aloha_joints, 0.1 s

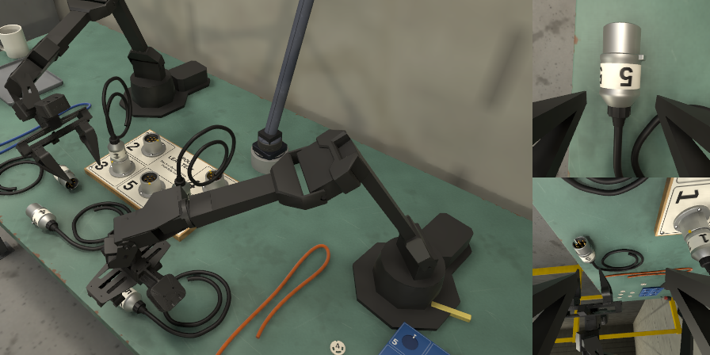R joints 31 23 77 44 68 -79, 440 -91 182, -11 69 -72, -99 -13 3, 66. L joints 33 34 71 10 66 129, 494 146 67, 5 -23 -97, -99 -17 -1, 52. Camera 633 660 794, -50 -53 -68, -73 68 1
[0.579, 0.594, 1.241, 0.183, 1.144, 2.258, 0.79, 0.537, 0.405, 1.339, 0.770, 1.186, -1.372, 1.00]

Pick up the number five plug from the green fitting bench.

[0.588, 0.642, 1.241, 0.173, 1.100, 2.281, 0.79, 0.537, 0.405, 1.339, 0.770, 1.186, -1.372, 1.00]
